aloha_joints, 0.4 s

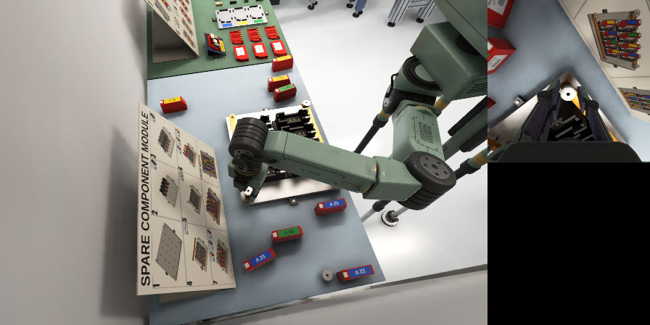R joints -63 106 81 85 74 99 103, 751 168 926, 1 -1 -100, 79 -62 1, 30. Torso joints 576. Base. Camera 805 451 1596, -8 -48 -87, -98 19 -2
[-1.094, 1.854, 1.414, 1.488, 1.294, 1.733, 1.797, 0.25, 0.576, 0.000, 0.000, 0.000]

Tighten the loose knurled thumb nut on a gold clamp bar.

[-1.101, 1.929, 1.491, 1.488, 1.218, 1.667, 0.921, 0.25, 0.577, 0.000, 0.000, 0.000]
